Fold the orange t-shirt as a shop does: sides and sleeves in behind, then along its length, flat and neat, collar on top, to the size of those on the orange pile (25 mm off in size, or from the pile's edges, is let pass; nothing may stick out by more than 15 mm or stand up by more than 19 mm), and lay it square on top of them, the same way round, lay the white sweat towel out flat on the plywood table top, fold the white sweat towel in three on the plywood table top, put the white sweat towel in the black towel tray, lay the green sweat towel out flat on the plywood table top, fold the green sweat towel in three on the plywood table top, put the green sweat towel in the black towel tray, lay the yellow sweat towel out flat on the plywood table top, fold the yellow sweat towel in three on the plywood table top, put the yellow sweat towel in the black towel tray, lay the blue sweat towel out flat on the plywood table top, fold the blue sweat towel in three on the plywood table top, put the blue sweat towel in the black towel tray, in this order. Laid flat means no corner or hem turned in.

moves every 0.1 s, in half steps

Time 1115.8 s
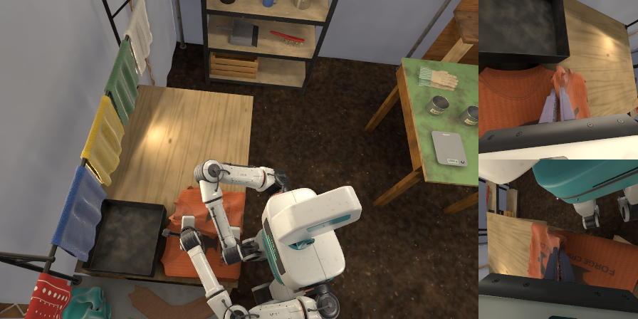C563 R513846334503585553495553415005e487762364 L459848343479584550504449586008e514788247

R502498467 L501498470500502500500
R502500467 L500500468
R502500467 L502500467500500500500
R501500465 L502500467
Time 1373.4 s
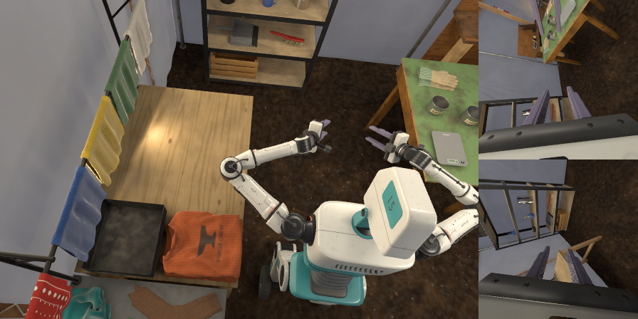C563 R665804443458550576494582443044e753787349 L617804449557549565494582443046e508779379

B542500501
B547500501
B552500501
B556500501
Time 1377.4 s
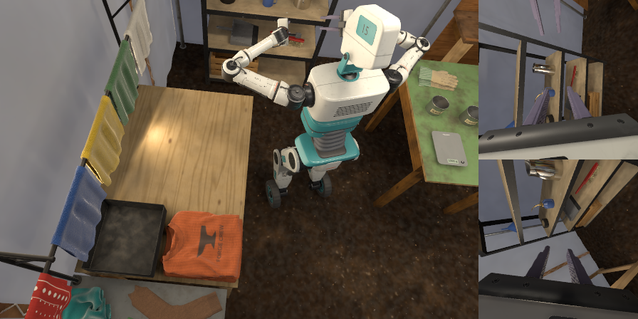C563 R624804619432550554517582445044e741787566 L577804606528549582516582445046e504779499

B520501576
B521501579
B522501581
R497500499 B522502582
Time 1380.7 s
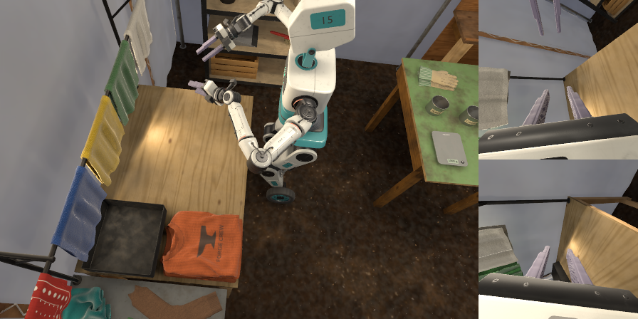C563 R464803544421544458550586495044e560789632 L459803495431544557550586495046e535781388

R461492473502498521500 L465490473502498521500
R456490472503498523497 L464490474503498523500
R455490473501498523500 L460490471503498523500
R455488475500498526500 L459490473502498525500
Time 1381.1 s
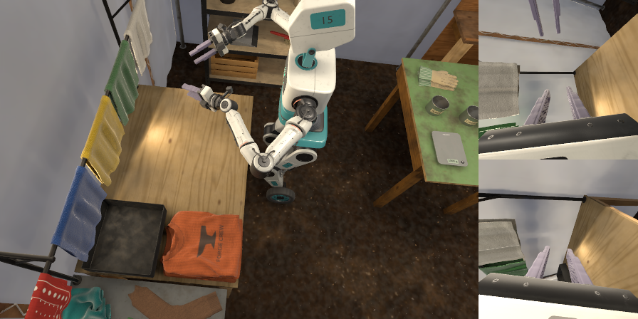C563 R455801538415531457536593497044e554794628 L451801489424531557536593497043e539785385

R457488479500498528500 L458488476502496527500
R456488481502498527500 L460488482502496527497
R462490487503498525500 L465490488503498523500
R470492495502498521500 L471490499502500521500e494550511
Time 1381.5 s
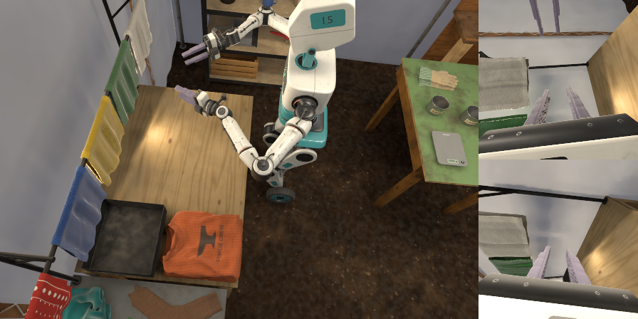C563 R446799534412515456517599499041e550802623 L443799485418515556517598499043e539792385

R473490498499498520500 L475488502502500521496e495582519
R470488499500498522500 L472490500503498523500e501616530
R466488501502500525497 L467488498502498525500e502626547
R465486503501500530500 L464488495502498527500e505618556
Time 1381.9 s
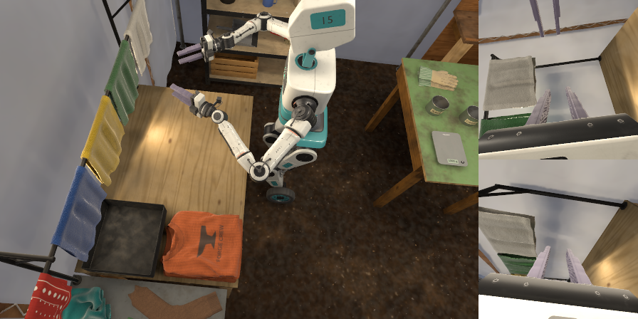C563 R439796533411501455501600500041e549809619 L437796486417501556501600500039e539813391

R465484503502500532500 L462484498504498531500e505600561
R464482502502500532500 L463482500503498533500e501580560
R466480501500502532500 L463482500502500532497e496560555
R467480503500502532500 L466482501502500532500
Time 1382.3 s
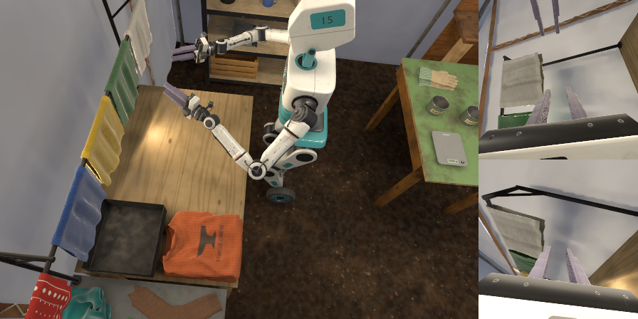C563 R431793534413480454477597501038e547823610 L429793485419481555478598501039e539830403

R467480505501502530500 L468480502502498532500
R469480504501502530500 L468480502503498529500
R471480503501502530500 L468480502502500527500
R471480503500502528500 L470480499502500527500
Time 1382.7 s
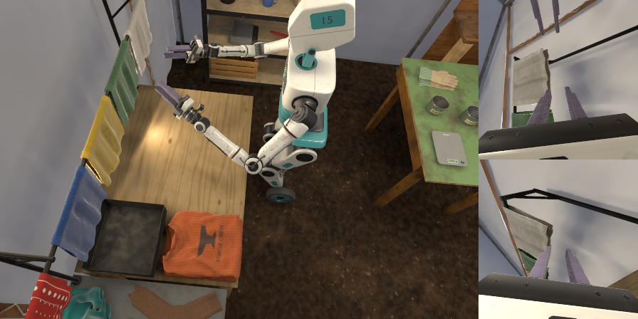C563 R424788535419462455456590502038e546836591 L422789485425462554457590503036e535834412

R472476505500502526500 L471482499504498526500e472490533
R474476506501502523500 L471484499503498525500e471484529
R477474507501502523500 L473482496503498523500e470478527
R479474506498502522500 L476482495502498521500e471474525
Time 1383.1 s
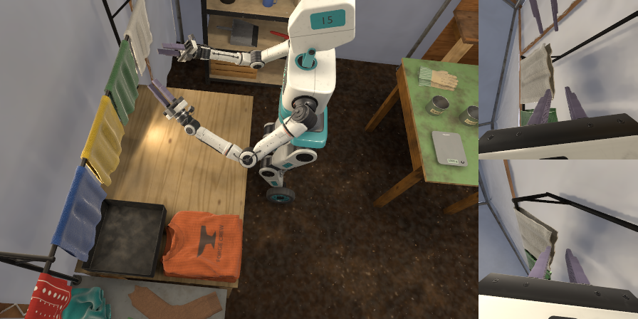C563 R419783536427448455440580504038e540835575 L415785485433448553440580504036e528831419

R481474506499502520500 L479484496504498520500e471472525
R481476507500502517500 L479486496503498518500e472472526
R482478509500502517500 L481488497502498516500e472472526
R489484504498502512500 L488490496500498511500e481480518
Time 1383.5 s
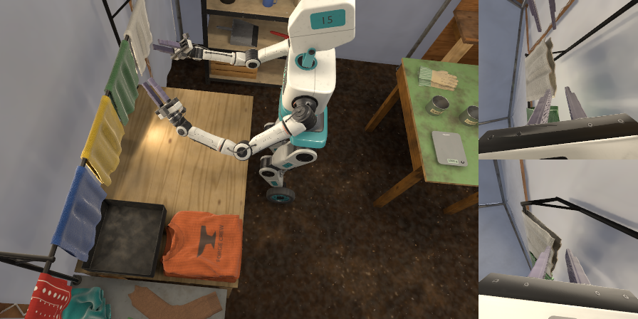C563 R415779537435438456430571504038e533826568 L411782484441437551429571505036e522824424

hold
R500498500500500500500 L500498500500500500500
hold
hold
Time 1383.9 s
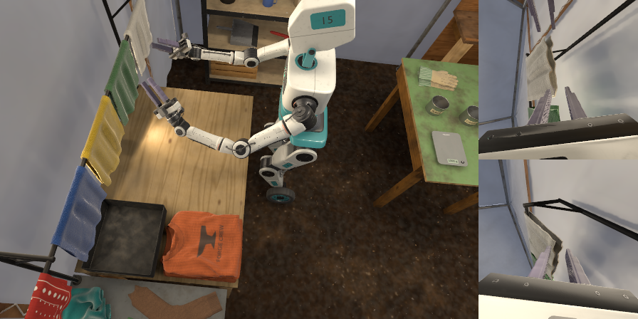C563 R414777537436436457428570504038e532824568 L410781484442436551428569504036e521823425

hold
R499496498 L500494500
R499490498 L499488503
R499482496 L499482503e495486493
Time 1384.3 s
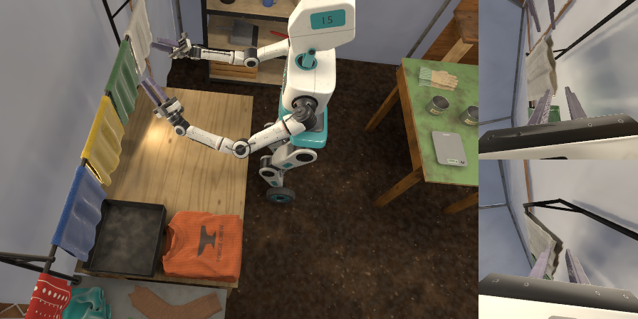C563 R414776537436436457428570504038e532824568 L410780484441437550428570504036e521823425

R499480496 L499478503e494484491
R500478496 L499476503e495486493
R499478496 L498476505e498488494
R497476497 L498474505e494486496
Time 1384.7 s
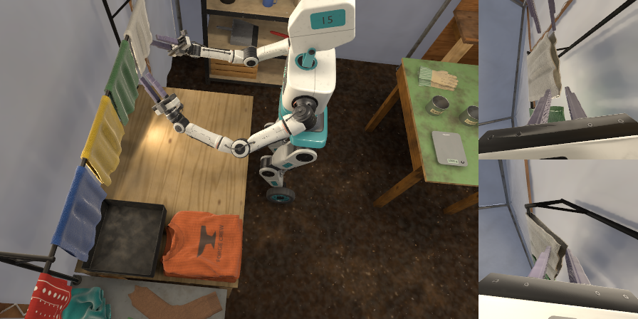C563 R414771536436437457428570504038e532823568 L410774485441437550428569504036e520820424

R499474496 L498474505e493482494
R498474494 L499474507e494484496
R498476494 L498474505e495486498
R495480493 L496480506e496486500
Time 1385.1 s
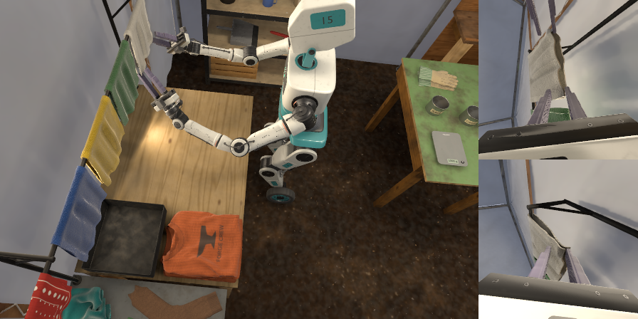C563 R413766535436436457428570504038e531821568 L409769486442437551428569504036e518816423

R491482495 L493482505e493484503
R490484496 L491486506e491484506
R490488497 L490488506
R495494498
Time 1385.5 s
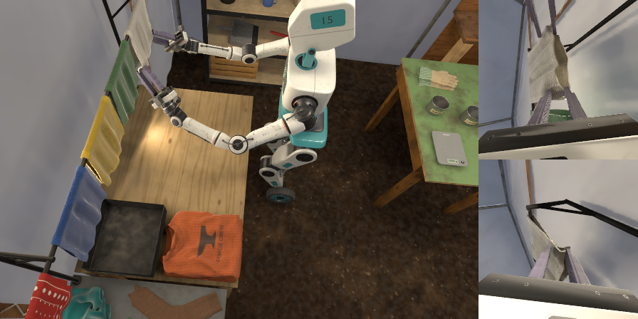C563 R411763534436436457428570504038e529817567 L407766487442437551428569504036e516813424

R497498499500500500497
R499502498500500500508
R500500500
hold
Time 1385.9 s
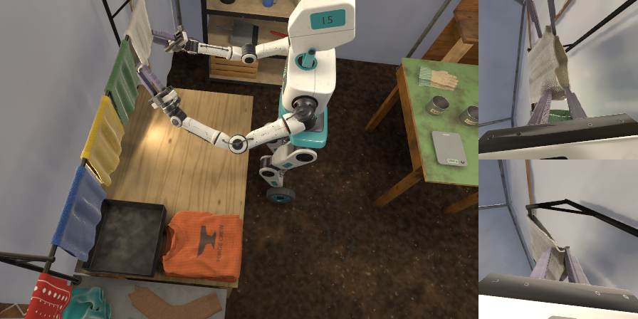C563 R411763534436436457428570504036e529816567 L407766487442437551428569504036e516813425

hold
hold
hold
hold
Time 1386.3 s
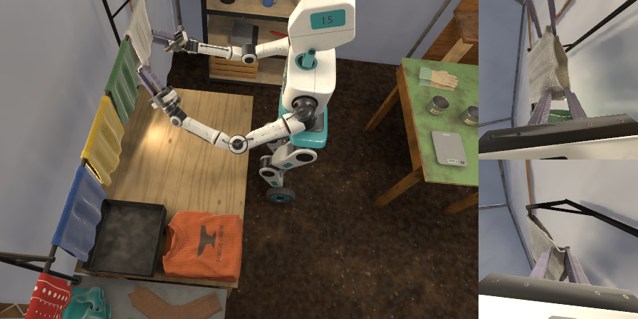C563 R411763534436436457428570504036e529816567 L407766487442437551428569504036e516813425

hold
hold
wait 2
R496504501502500499503 L496504501500500500503
R494508500502502499504 L492510501500500500504
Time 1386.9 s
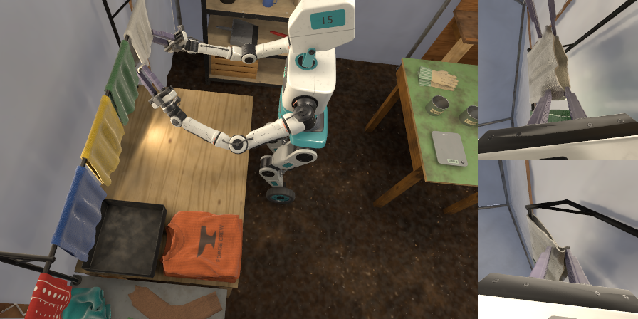C563 R411763534436437456428570504036e528816567 L407766487442437551428569504036e516813425

R492510501 L490514502
R492510501501500502500 L492512501
R496506501 L496508500
hold
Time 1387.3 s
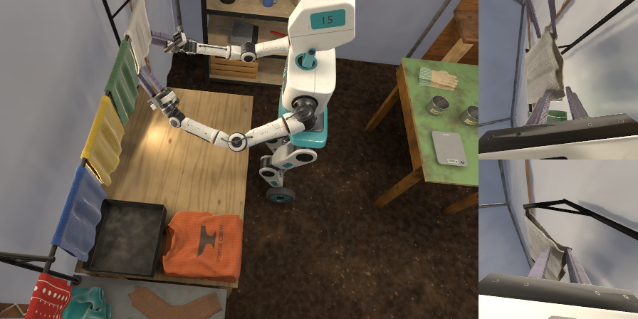C563 R409765535436437456428569505040e527813566 L405768487442436551428569504040e515812427

hold
hold
hold
hold
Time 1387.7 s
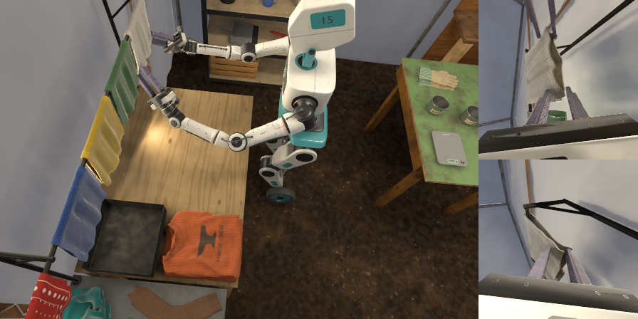C563 R409765534436437456428569505040e527813566 L405769488442437551428569504040e515812427

hold
hold
hold
hold
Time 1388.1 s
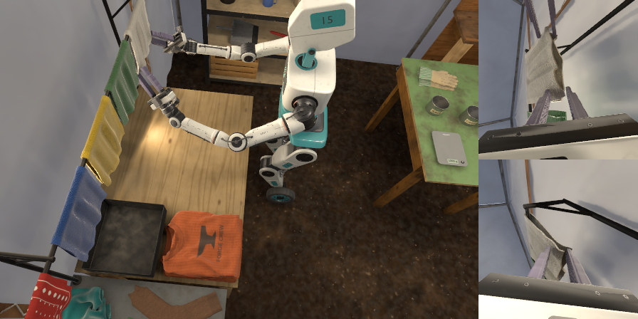C563 R409765535436437456428569505040e527813566 L405769488442437551428569504040e515812427

hold
hold
hold
hold
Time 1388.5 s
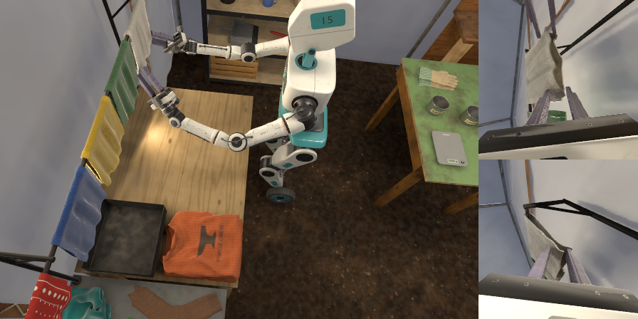C563 R409765535436437456428569505040e527814566 L405769488442437551428569504040e515812427

hold
hold
hold
R500498500499500498505 L503498501500500500506
R500498500499500498513 L504498500500500500513
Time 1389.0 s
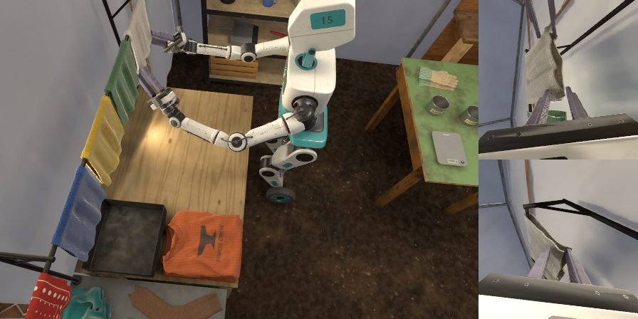C563 R409765534436437457428570505040e528814566 L406768488442437551428569504040e515812427

R500498500 L506498500
R499498498498500501518 L508496499500500500505
L506496500
R502498499 L506496498
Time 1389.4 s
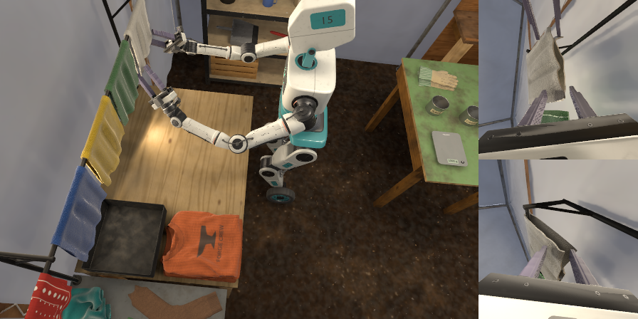C563 R409764534436436457428570504058e528814566 L407768488441437551428570504058e516813425

hold
hold
hold
hold
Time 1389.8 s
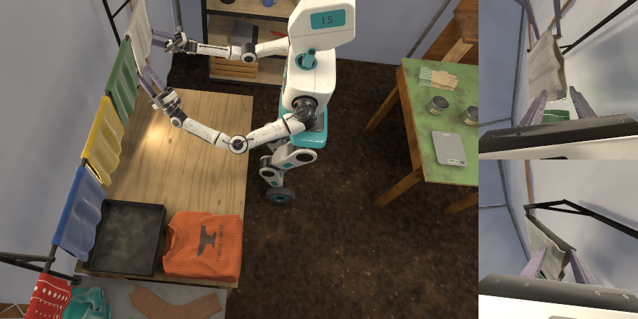C563 R410764534436436457428569504058e528814566 L407768487441437551428570504058e517813425

R500500500 L501500502
hold
L501502502
hold
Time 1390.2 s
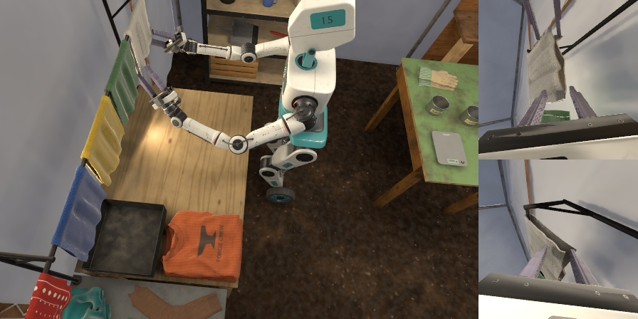C563 R410764534436436457428569504058e528814566 L408768488441437551428570504058e517814425

hold
hold
hold
hold
hold
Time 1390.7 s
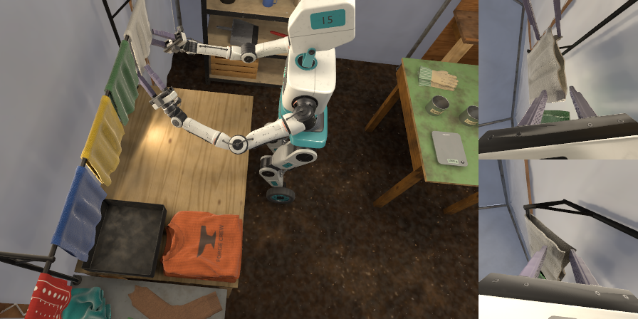C563 R410764534436436457428569504058e528814566 L408768488442437551428570504058e517814425

hold
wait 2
R500500500500498500486 L500500500500500500486
R497498499500498500472 L497498499501500502472
L497500499
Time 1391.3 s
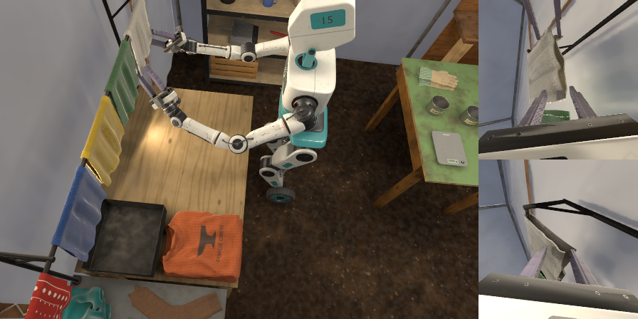C563 R409764534436436457428569504056e527813566 L407768488442436550428569504058e516813425

R498500501500500500460 L497502499500500500460
R498502501502500499471 L499500498500500500460
R498500501500500500490 L499500498500498500470
R497500499500500500492 L498500501
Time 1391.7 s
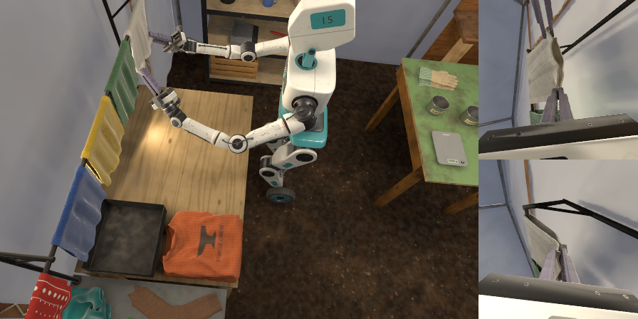C563 R409764534436437456428570504009e527812566 L407768487442436550428569504005e516813426

R497502499500500500493 L498502501
L498502501
R498500501
hold
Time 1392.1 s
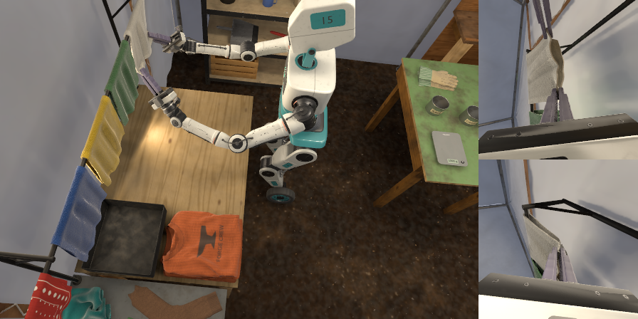C563 R408764534436437456428570504007e527811566 L407768488442436550428569504005e516813426

hold
hold
hold
hold
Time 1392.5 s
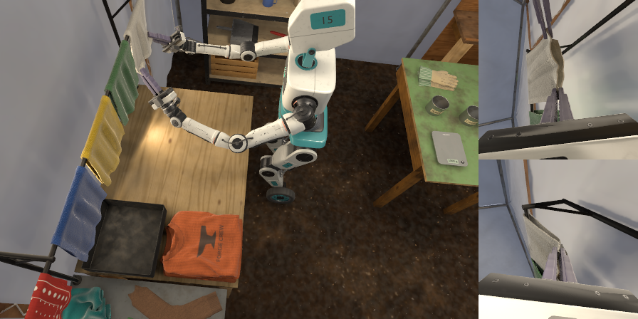C563 R408764534436437456428570504007e527811566 L407768488442436550428569504005e516813426

hold
hold
R507498501500500496500 L506496498500500496500
R515496500501500491500 L514492498501500491500
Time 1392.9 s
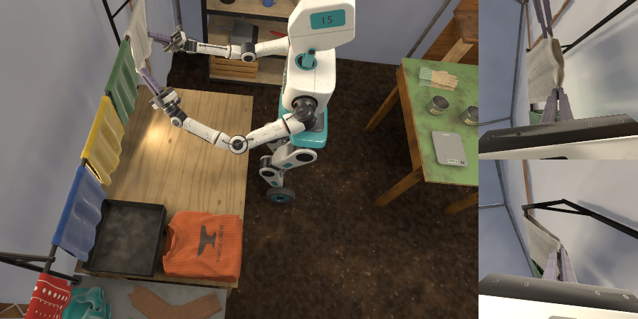C563 R409764535435438456430571504007e527813567 L407768487440437550429571504005e517814425

R523494497499500487500 L521488498499500487500
R527490498498500486500 L523486499498502486500
R530490499498500486500 L527486498498502484500
R530490499498500486500 L530484499500500483500
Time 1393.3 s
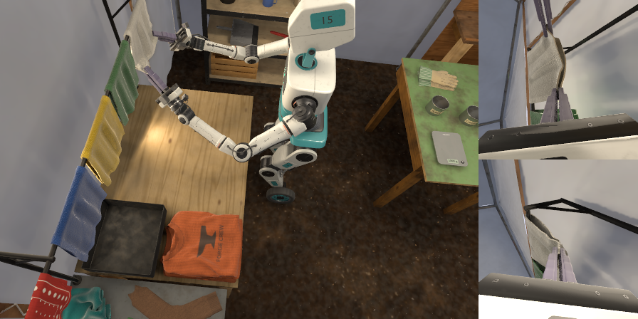C563 R415762534428445457438579504006e533824574 L413765487433445551438578504005e521817417

R532488498498500486500 L530482499500500483500
R532488498500500485500 L528482500498502484500
R529490497500500485500 L527482498498502486500
R527490498498500486500 L525486498499500487500
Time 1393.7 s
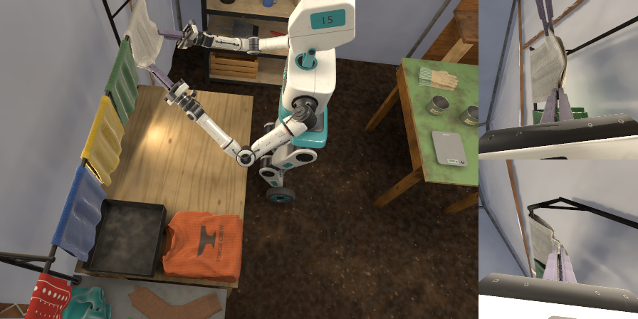C563 R422760533422454458448585503006e536823589 L419761487428454552448585503005e525823415

R523492497499498487500 L522488500499500487500
R517494500500498489500 L517490500500500489500
R511498500500500494500
L502498499
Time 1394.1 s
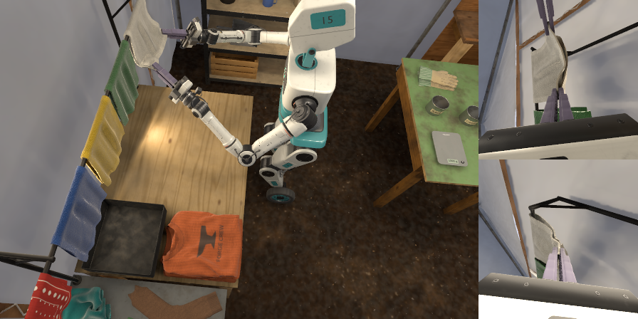C563 R425759533419459458453588503006e537816600 L422759487425459552453588503005e527828419

hold
hold
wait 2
L500500500499500498509
hold
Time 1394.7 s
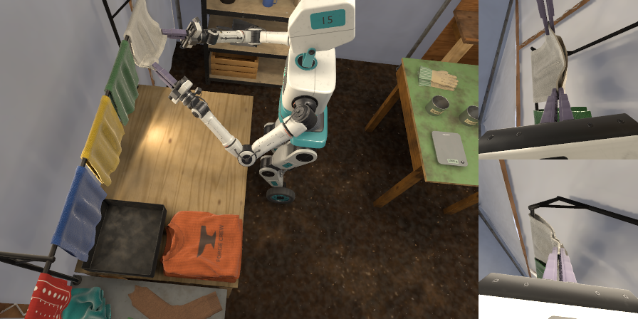C563 R425759533419459458453588503006e537816600 L422759486425459552454588503005e527828419

L500500500
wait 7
L500500500500500500493
L500500500500500500493
L500500500500500500493
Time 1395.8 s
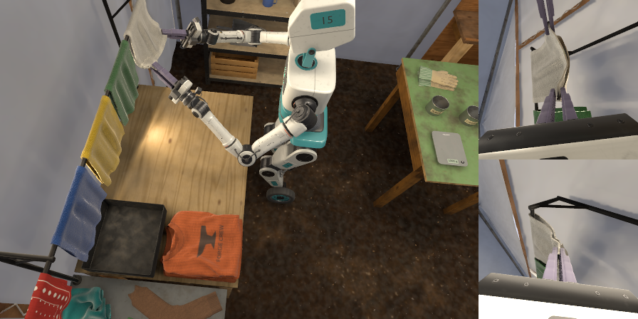C563 R425759533419459458453588503006e537816600 L422759486425459552454589503014e526828419

hold
L500500500500500500494
hold
hold
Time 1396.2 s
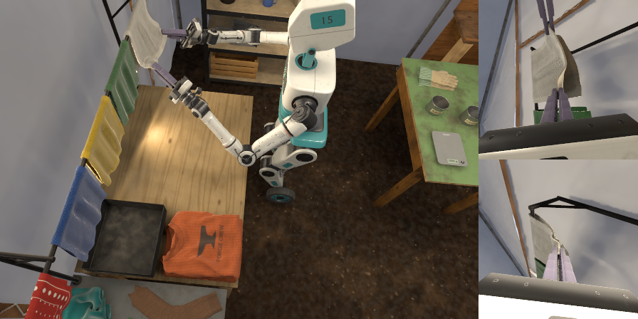C563 R425759533419459458453588503006e537816600 L422759486425459552454589503005e527828419

hold
hold
hold
hold
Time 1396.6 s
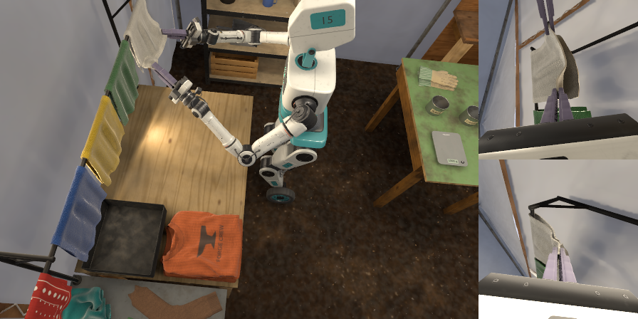C563 R425759533419459458453588503006e537816600 L422759486425459552454589503005e527828419

hold
hold
hold
hold
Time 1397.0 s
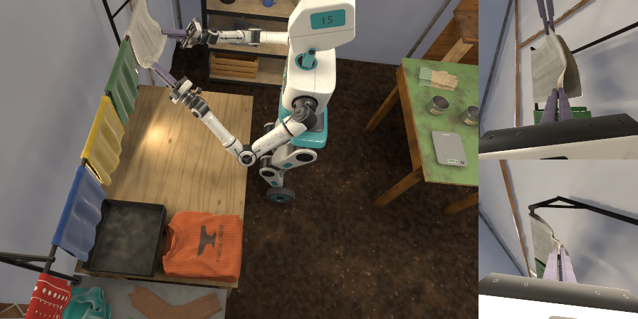C563 R425759533419459458453588503006e537816600 L422759486425459552454589503005e527828419

hold
hold
hold
hold
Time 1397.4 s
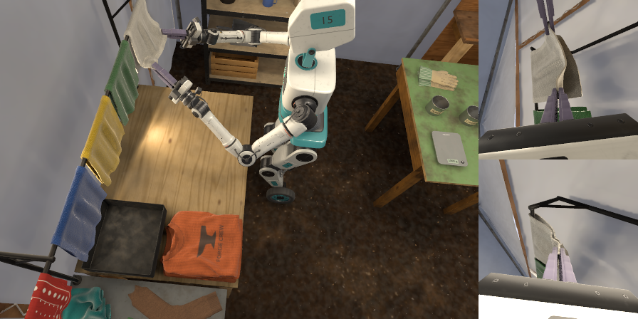C563 R425759533419459458453588503006e537816600 L422759486425459552454589503005e527828419

hold
hold
hold
hold
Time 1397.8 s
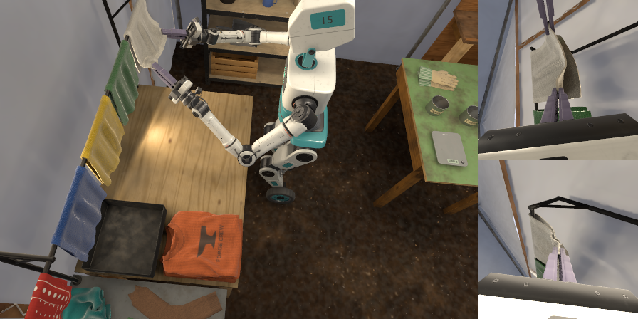C563 R425759533419459458453588503006e537816600 L422759486425459552454589503005e527828419

hold
hold
hold
hold
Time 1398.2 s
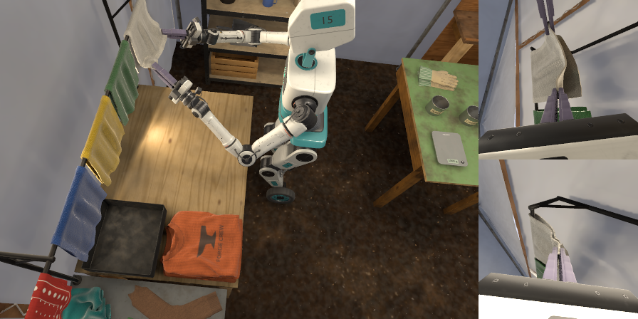C563 R425759533419459458453588503006e537816600 L422759486425459552454589503005e527828419

hold
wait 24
R504504500499500498500 L506502500
R511506500 L513506499
R517508500 L517508500
